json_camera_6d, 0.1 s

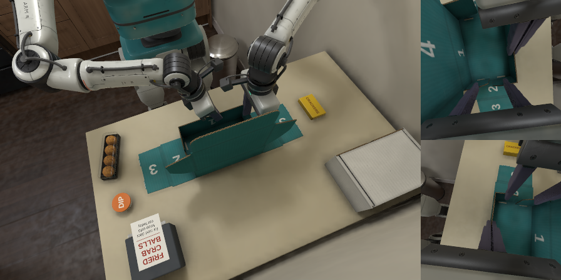R 22 -79 716, 38 30 88, 35 83 -43, 2. L 129 -56 673, 6 45 89, -33 -83 45, 71. Camera 1471, -5 -44 -90
{"right": {"position": [0.022, -0.079, 0.716], "rotation": [0.860, -0.464, -0.211, 0.345, 0.835, -0.429], "gripper": 0.002}, "left": {"position": [0.129, -0.056, 0.673], "rotation": [-0.943, 0.318, -0.099, -0.328, -0.832, 0.447], "gripper": 0.071}}

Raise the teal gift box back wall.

{"right": {"position": [0.023, -0.078, 0.715], "rotation": [0.864, -0.454, -0.216, 0.333, 0.839, -0.431], "gripper": 0.042}, "left": {"position": [0.131, -0.054, 0.683], "rotation": [-0.941, 0.321, -0.102, -0.333, -0.838, 0.432], "gripper": 0.072}}
